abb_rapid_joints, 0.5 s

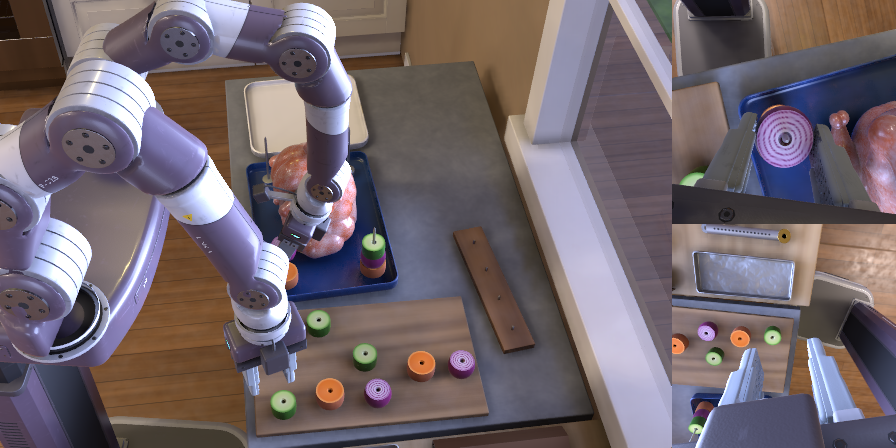R joints 3 2 36 118 0 23 60, 334 -203 1134, 1 0 -100, -89 -45 0, 40. L joints -2 54 33 93 -11 22 0, 304 196 920, -37 8 -93, 22 98 0, 45. Torso joints 906. Base. Camera 465 -837 2195, -4 65 -76, 100 7 0
T_ROB_R: MoveAbsJ [3.0,2.0,36.0,118.2,0.1,23.4,60.2], vmax, fine, tool0;
T_ROB_R: g_MoveTo 40.0;
T_ROB_L: MoveAbsJ [-2.0,53.7,32.9,93.2,-10.9,22.2,0.5], vmax, fine, tool0;
T_ROB_L: g_MoveTo 45.3;
Set_torso [906.2];
Set_base [0.0,0.0,0.0];

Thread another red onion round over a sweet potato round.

T_ROB_L: MoveAbsJ [-1.9,63.6,33.1,84.9,-11.9,20.2,1.5], vmax, fine, tool0;
T_ROB_L: g_MoveTo 43.2;
Set_base [0.0,-0.2,0.0];
